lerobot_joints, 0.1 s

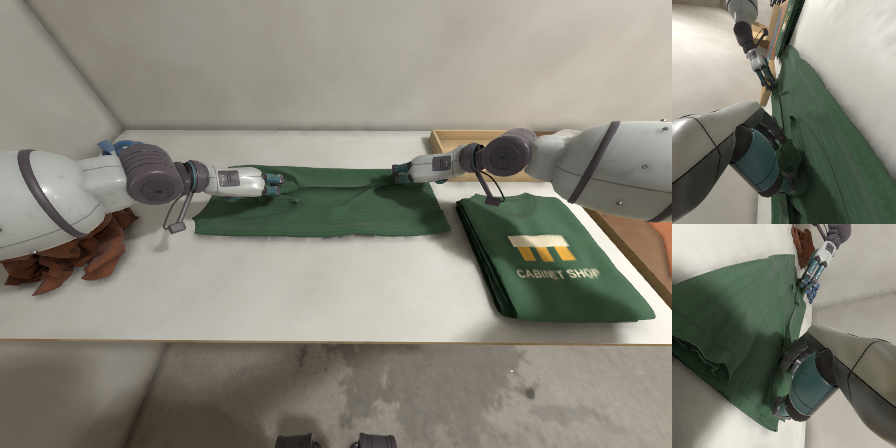R joints 120 66 -104 110 93 -21 -64, 766 -231 37, 65 3 -76, 1 100 5, 53, tips 21 21 153, 30 95 155, 5 95 155. L joints 107 71 -90 122 68 -24 -35, 694 206 50, 62 -3 -78, -11 98 -13, 53, tips 21 -22 153, 30 -94 155, 6 -95 154. Torso joints 352. Base. Head 0 52. Camera 235 0 494, 62 0 -79, 0 -100 0
{"right_j1.pos": 119.8, "right_j2.pos": 65.6, "right_j3.pos": -104.0, "right_j4.pos": 110.2, "right_j5.pos": 92.8, "right_j6.pos": -20.8, "right_j7.pos": -64.2, "right_grip.pos": 44, "right_thumb_x.pos": 21.3, "right_thumb_y.pos": 21.3, "right_thumb_z.pos": 153.2, "right_index_x.pos": 29.7, "right_index_y.pos": 94.5, "right_index_z.pos": 154.6, "right_middle_x.pos": 5.4, "right_middle_y.pos": 94.6, "right_middle_z.pos": 154.5, "left_j1.pos": 107.4, "left_j2.pos": 71.3, "left_j3.pos": -90.4, "left_j4.pos": 122.5, "left_j5.pos": 68.1, "left_j6.pos": -23.7, "left_j7.pos": -35.0, "left_grip.pos": 44, "left_thumb_x.pos": 21.4, "left_thumb_y.pos": -21.5, "left_thumb_z.pos": 153.2, "left_index_x.pos": 29.9, "left_index_y.pos": -94.4, "left_index_z.pos": 154.6, "left_middle_x.pos": 5.9, "left_middle_y.pos": -94.7, "left_middle_z.pos": 154.3, "t1.pos": 351.7, "forward.pos": 0.0, "left.pos": 0.0, "turn_left.pos": 0.0, "pan.pos": 0.0, "tilt.pos": 52.0}

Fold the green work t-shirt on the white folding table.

{"right_j1.pos": 119.8, "right_j2.pos": 65.9, "right_j3.pos": -103.8, "right_j4.pos": 110.3, "right_j5.pos": 93.3, "right_j6.pos": -21.1, "right_j7.pos": -64.8, "right_grip.pos": 45, "right_thumb_x.pos": 21.3, "right_thumb_y.pos": 21.3, "right_thumb_z.pos": 153.2, "right_index_x.pos": 29.7, "right_index_y.pos": 94.9, "right_index_z.pos": 154.4, "right_middle_x.pos": 5.5, "right_middle_y.pos": 94.7, "right_middle_z.pos": 154.5, "left_j1.pos": 107.4, "left_j2.pos": 71.6, "left_j3.pos": -90.4, "left_j4.pos": 122.8, "left_j5.pos": 68.2, "left_j6.pos": -23.7, "left_j7.pos": -35.1, "left_grip.pos": 44, "left_thumb_x.pos": 21.2, "left_thumb_y.pos": -21.7, "left_thumb_z.pos": 153.2, "left_index_x.pos": 29.8, "left_index_y.pos": -94.4, "left_index_z.pos": 154.4, "left_middle_x.pos": 6.0, "left_middle_y.pos": -95.0, "left_middle_z.pos": 154.7, "t1.pos": 351.7, "forward.pos": -0.1, "left.pos": 0.0, "turn_left.pos": 0.0, "pan.pos": 0.0, "tilt.pos": 52.0}
